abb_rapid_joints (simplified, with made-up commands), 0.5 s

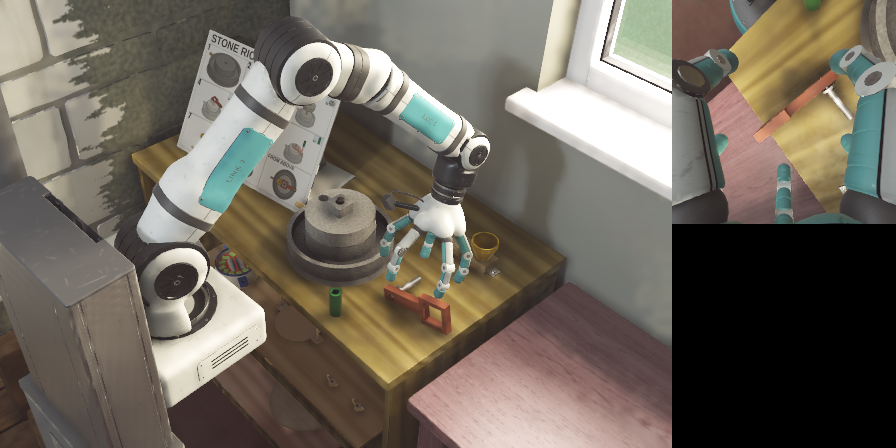R joints 15 36 99 -6 66 -6, 505 -141 123, -36 0 -93, 93 -10 -36, 136, tips 0 -76 146, 72 -23 147, 45 62 147, -45 62 146, -72 -23 146. Torso joints 682. Base. Camera -381 -832 1199, 53 54 -66, 72 -70 0
MoveAbsJ [14.9,35.7,98.8,-5.6,66.4,-6.0], v10, fine, tool0;
g_MoveTo 136.3;
Set_thumb [0.0,-75.9,146.4];
Set_index [72.3,-23.2,146.5];
Set_middle [44.9,61.8,146.6];
Set_ring [-44.9,61.6,146.5];
Set_little [-72.0,-23.0,146.4];
Set_torso [682.1];
Set_base [0.0,0.0,0.0];

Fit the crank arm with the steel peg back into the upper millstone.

MoveAbsJ [13.1,43.9,89.5,-17.3,65.9,-35.8], v150, fine, tool0;
g_MoveTo 136.6;
Set_thumb [0.0,-76.0,146.3];
Set_index [72.4,-23.5,146.0];
Set_middle [44.8,61.9,146.6];
Set_ring [-44.7,61.8,146.1];
Set_little [-71.8,-23.0,146.3];
